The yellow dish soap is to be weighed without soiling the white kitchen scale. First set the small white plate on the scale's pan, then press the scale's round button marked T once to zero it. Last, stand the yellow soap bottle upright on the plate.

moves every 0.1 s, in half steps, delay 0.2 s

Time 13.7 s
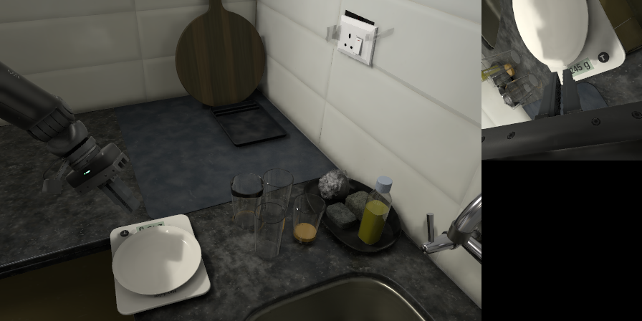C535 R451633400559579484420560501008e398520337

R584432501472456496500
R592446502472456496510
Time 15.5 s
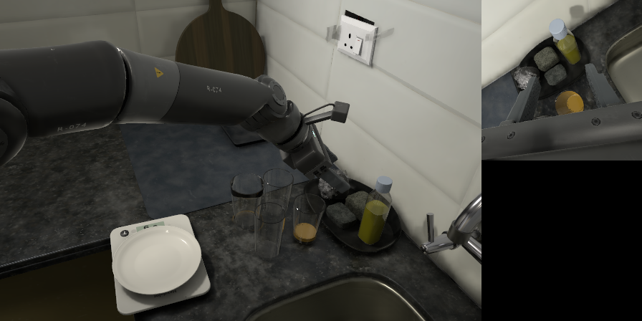C535 R552614399568572516514508401066e440538325

R532500501
R512500502498496498503
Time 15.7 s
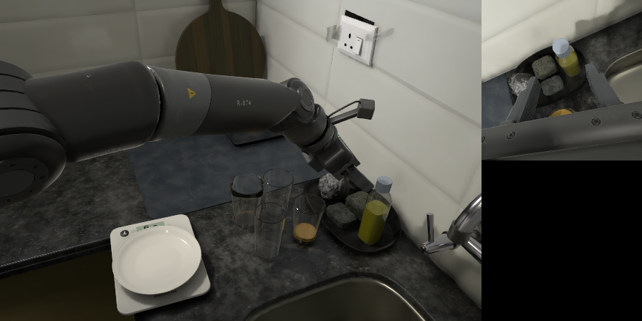C535 R560614399567572519525502403066e447544323

hold
R500500500500500500500
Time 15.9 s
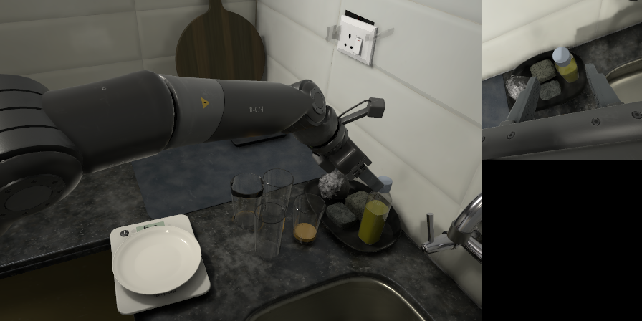C535 R563614399567572519528500404066e450547322

hold
hold
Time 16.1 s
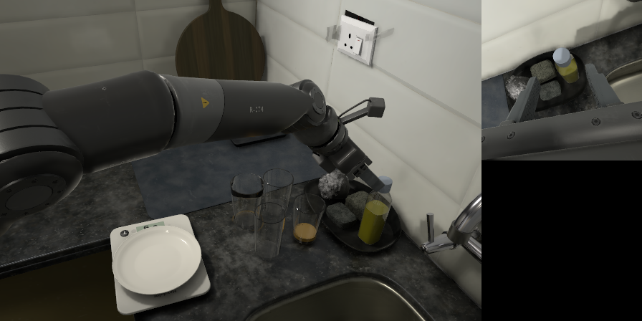C535 R563614399567572519528500404066e450547323

hold
hold
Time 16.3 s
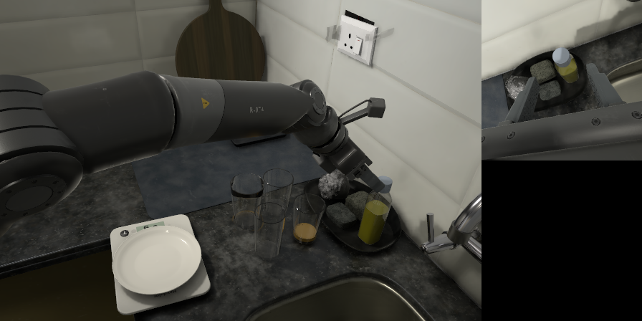C535 R563614399567572519528500404069e450547323

hold
hold
R498498502
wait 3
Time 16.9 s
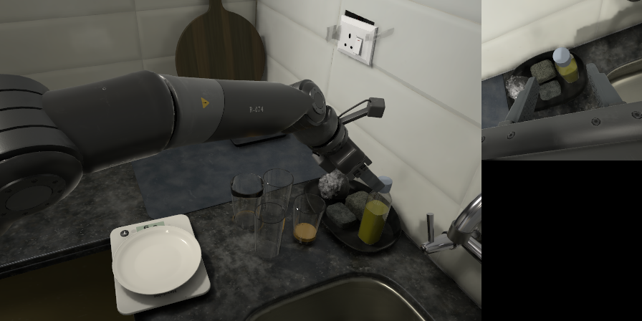C535 R563614399567572519528500404069e450547323

R508516502500500500491
R514534502
R522554502
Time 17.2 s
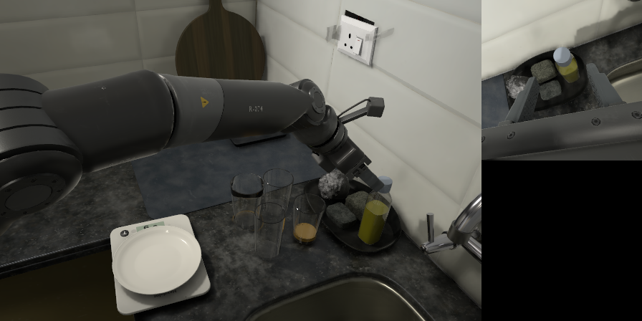C535 R563614399567572519528500404069e450547323

R528562504
R532566505e536542511
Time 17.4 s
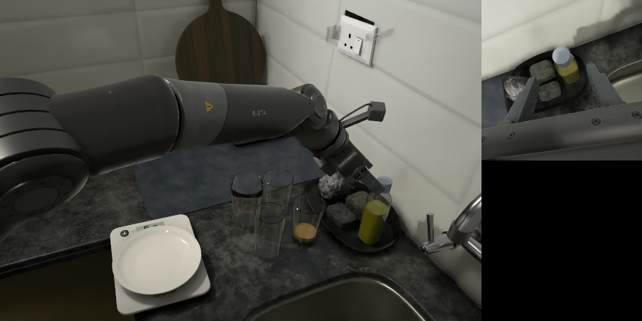C535 R564617400567572519528500404069e452548324

R530560507
R530550505
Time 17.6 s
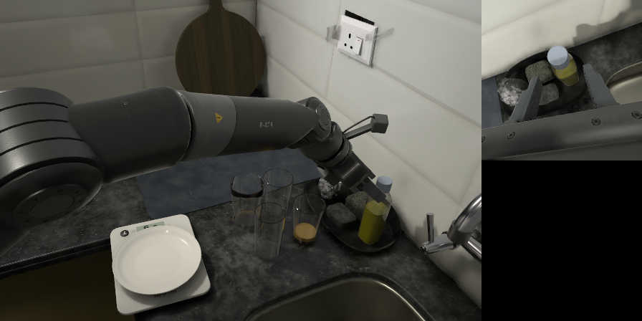C535 R567623400567572519528500404060e455552325

R528542508
R526532506
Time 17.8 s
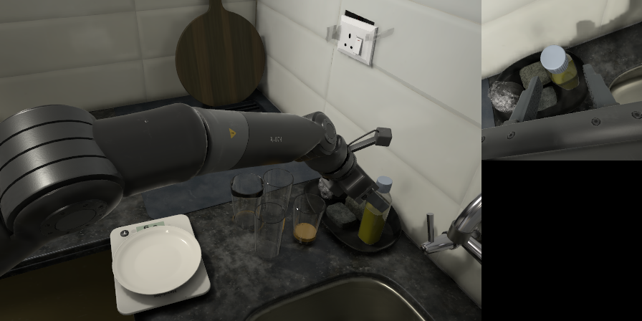C535 R570630400567572519528500404060e458556326

R520526506
R512514504
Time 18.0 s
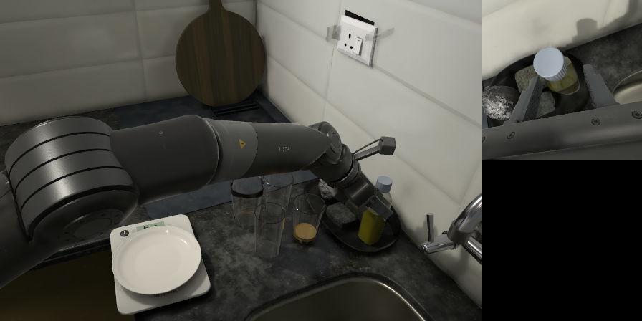C535 R573634401567572519528500404060e461560328

hold
hold
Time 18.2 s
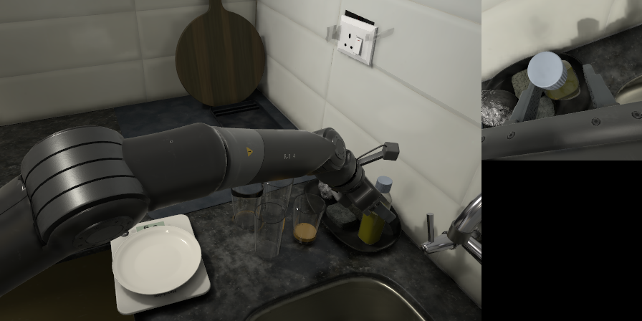C535 R575637402567572519528500404060e463563329

R500500500500500500473
hold
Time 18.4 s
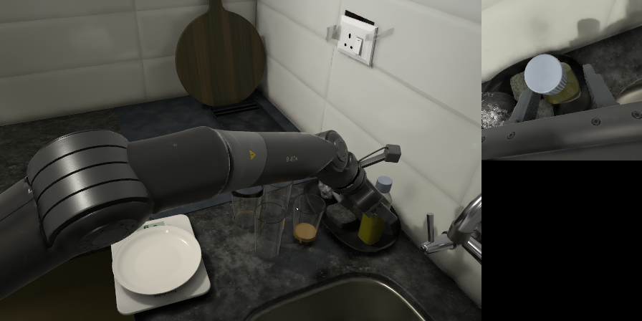C535 R576638402567572519528500404060e463564329

hold
hold
hold
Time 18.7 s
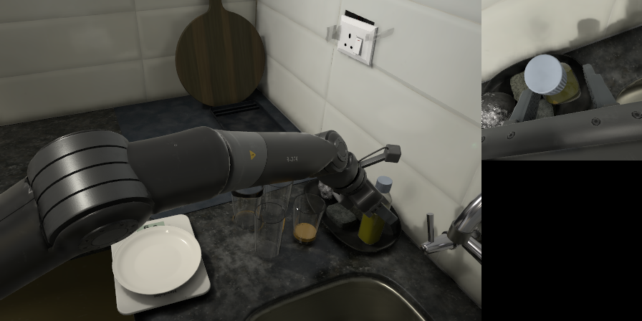C535 R576638402567572519528500404057e463564329

hold
R500498500
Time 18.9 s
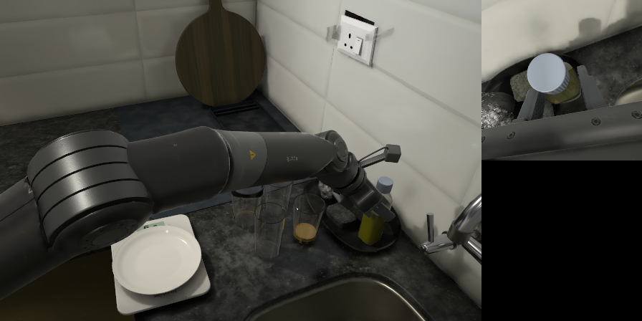C535 R576638402567572519528500404044e463564329

R500484500
R498464500
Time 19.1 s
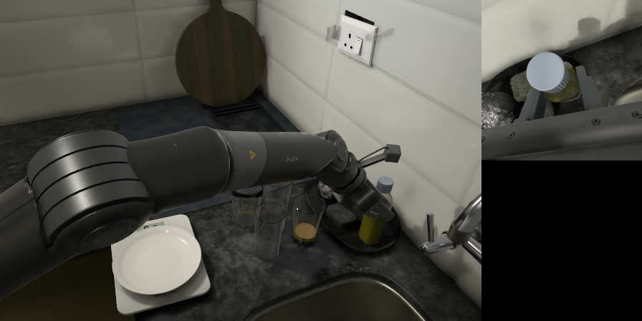C535 R576638402567572519528500404041e463564329

R496440498
R492428498
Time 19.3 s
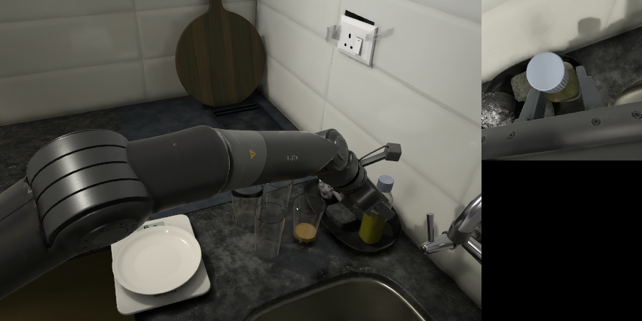C535 R576636402567572519528499404042e463564329

R490428496
R490444498
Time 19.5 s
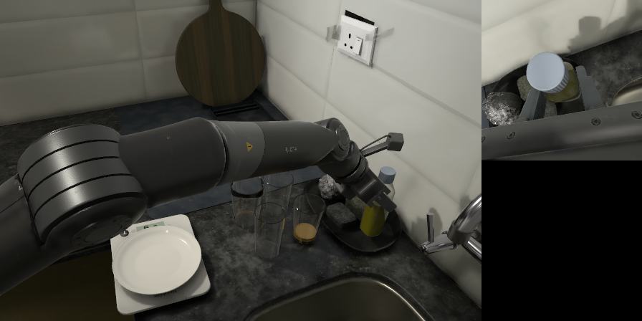C535 R575630402567572519528500404042e462562328

R494468498
hold
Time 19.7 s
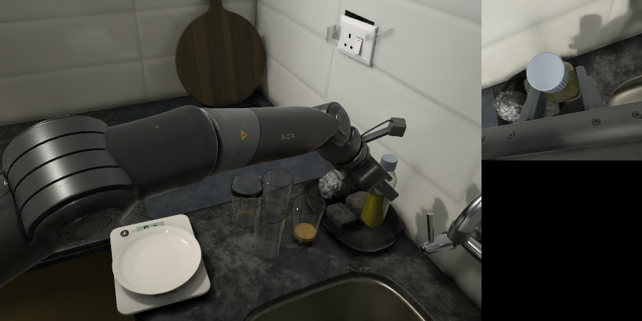C535 R574623402567572519528500404042e460559327

R500498500
hold
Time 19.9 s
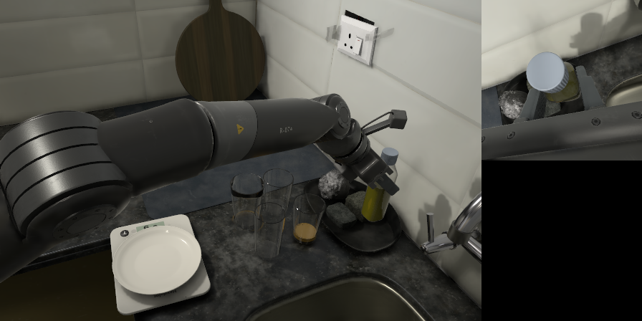C535 R574621402567572519528500404042e459557327

R498496500
R492478498
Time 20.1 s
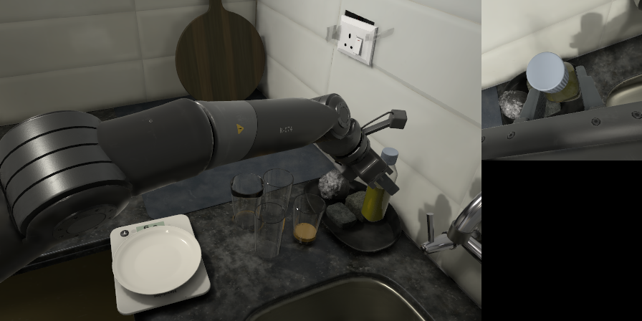C535 R574621402567572519528500404042e459557327

R484456498e488482486
R468430493
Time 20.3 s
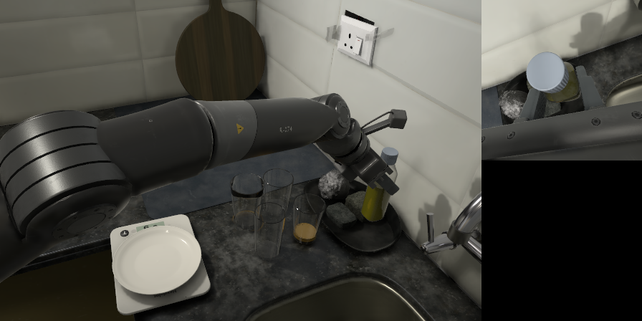C535 R574620402567572519528500404042e459557327

R450422489
R416428485500504500500
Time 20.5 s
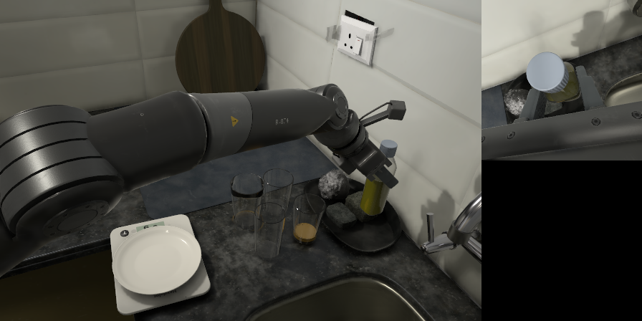C535 R572615401567572519528500404042e457555325

R390454478500508500500
R370478476500510500500
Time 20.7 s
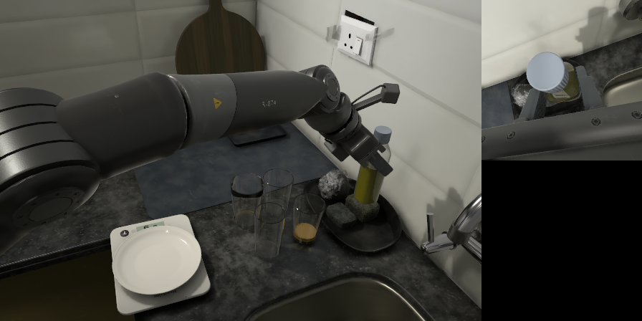C535 R566606400567572519528500404042e453550323

R368496474498510502500e394422486
R366504474498510502500e394432490
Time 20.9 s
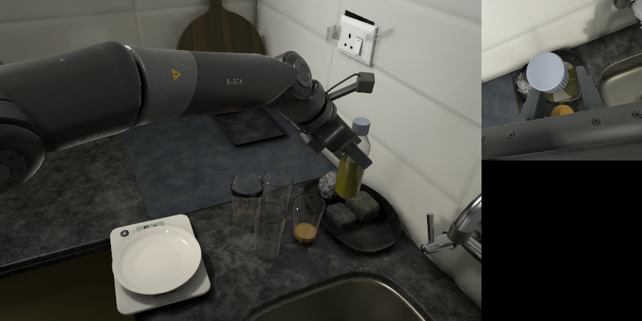C535 R554602398568571518525500403042e444541321

R364504474498512502500e390440494
R364504472500512502500
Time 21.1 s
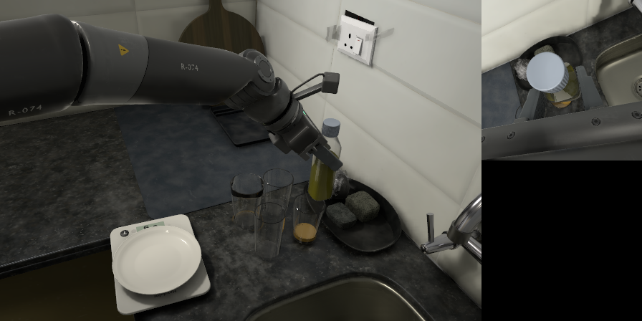C535 R540602395568572515521500402042e433532320

R366506472500512502500
R366506472500512502500
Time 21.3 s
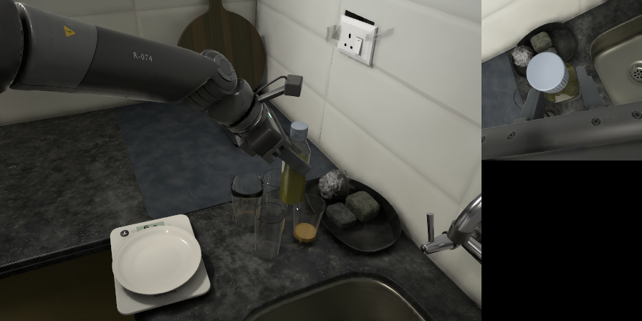C535 R526602393569572512517500401042e422526319

R366504472498512500500
R366504472498510500500
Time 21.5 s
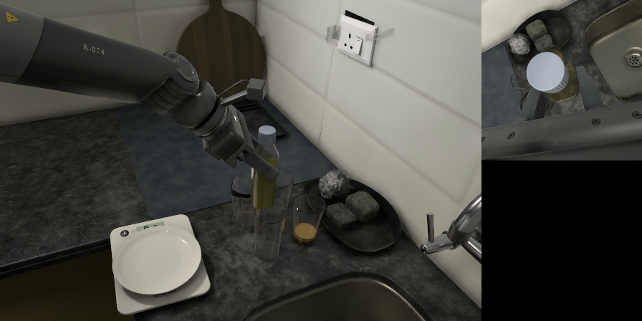C535 R513602390569572510513500401042e409521319

R366506472498510502500
R370518474500510502500
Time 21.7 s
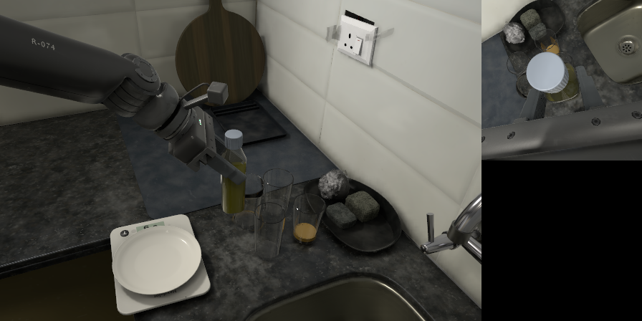C535 R499603387570571507509500400042e396517320

R378534476500510502500e398500500
R408568480e452502505
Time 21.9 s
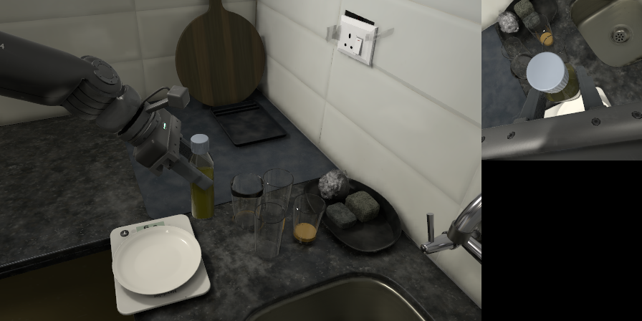C535 R489603385570572505507500400042e383516320

R440596487500504500500
R466600493500502502500
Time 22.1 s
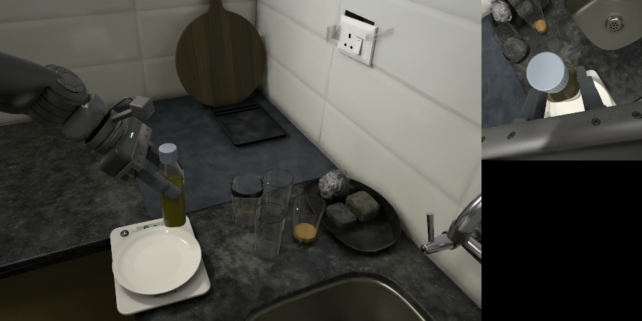C535 R474607382570572502503500400042e372515319

R480582498
R492562500
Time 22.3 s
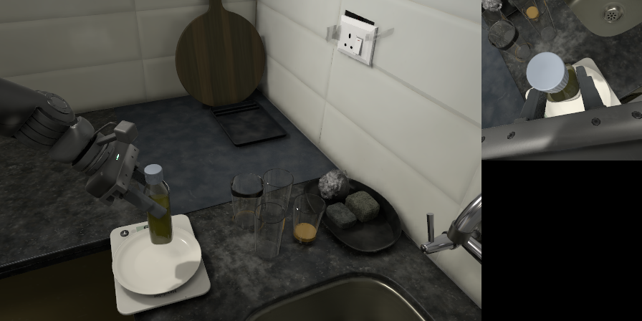C535 R470615381570572501502500400042e372515320

R498548500
R498532500
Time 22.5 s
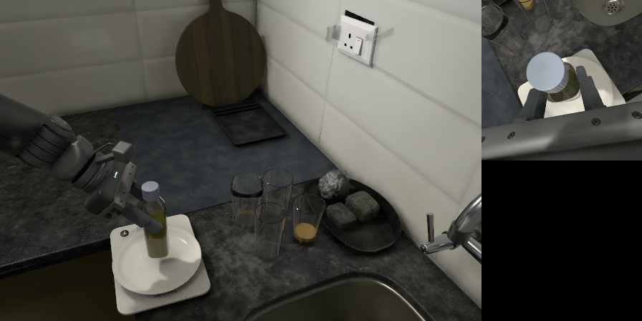C535 R467626381569572501502500400042e380515321

R500522500
R500510500
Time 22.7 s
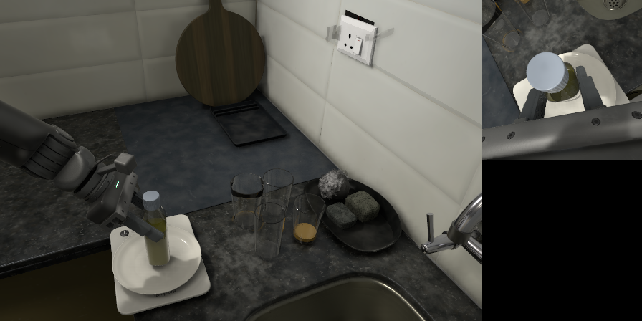C535 R467630381569572501502500400042e387516321

hold
hold
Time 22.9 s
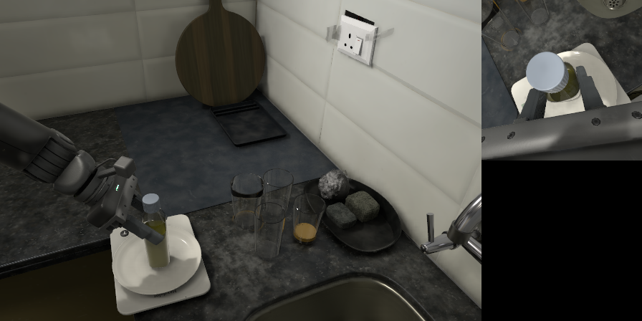C535 R467631381570571501502500400042e389516321

hold
R500500500500500500500
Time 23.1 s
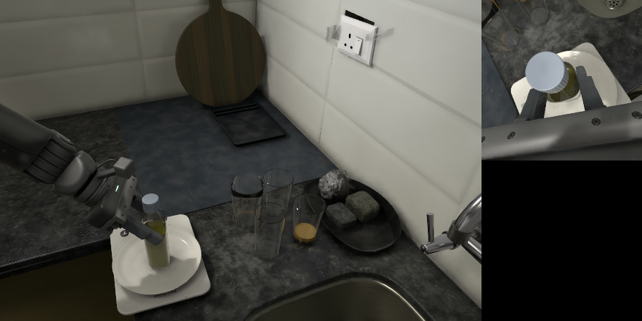C535 R467631381570571501502500400042e389516321

hold
hold
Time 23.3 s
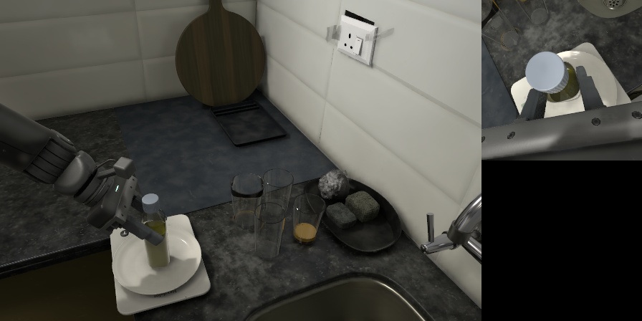C535 R467631381570571501502500400042e389516321

hold
hold
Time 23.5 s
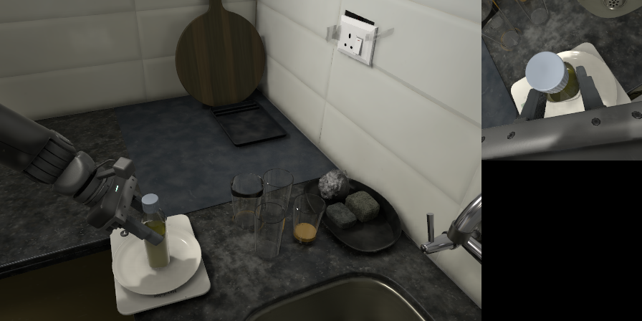C535 R467631381570571501502500400041e389516321

hold
hold
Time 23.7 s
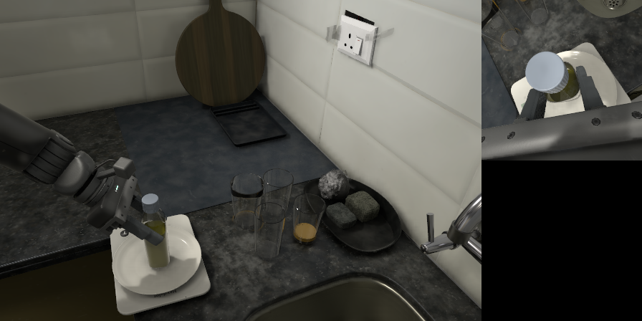C535 R467631381570571501502500400041e389516321

hold
hold
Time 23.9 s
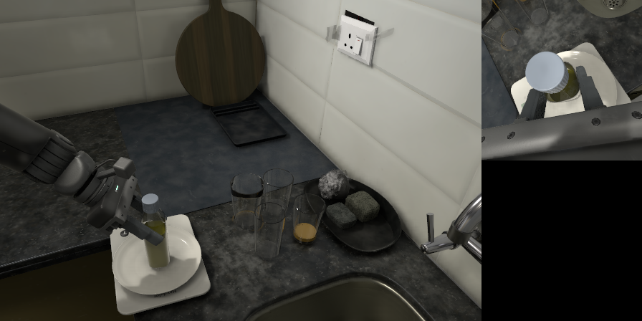C535 R467631381570571501502500400041e389516321

hold
hold
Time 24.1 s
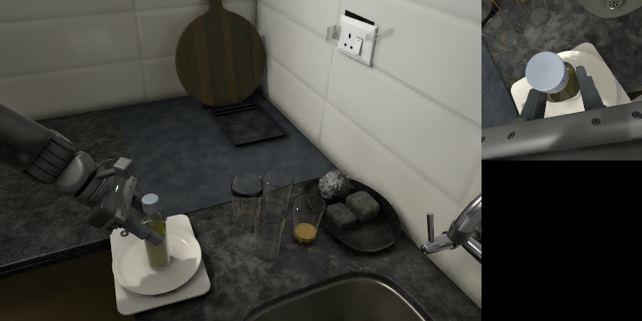C535 R467631381570571501502500400041e389516321

hold
hold
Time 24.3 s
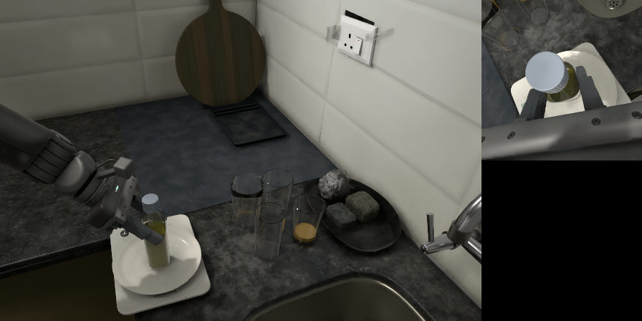C535 R467631381570571501502500400041e389516321

R500500500500500500522
hold
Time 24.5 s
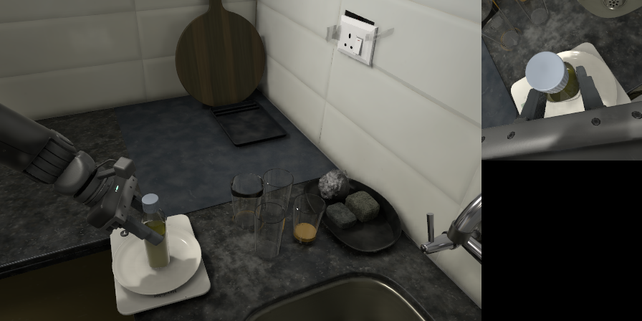C535 R467631381570571501502500400041e389516321

hold
hold
